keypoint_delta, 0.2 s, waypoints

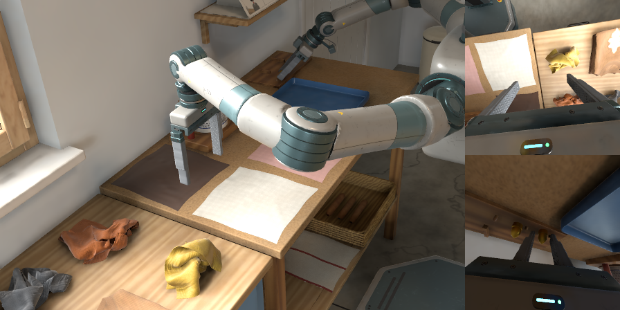R 121 959 2053, -63 77 12, -18 0 -98, 41. L -129 762 1157, 0 100 0, -53 0 -85, 128. Base. Camera 990, -4 54 84, 100 7 0

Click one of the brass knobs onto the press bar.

R500500500493500460508500539 L500500500500500500500500500 B500500500
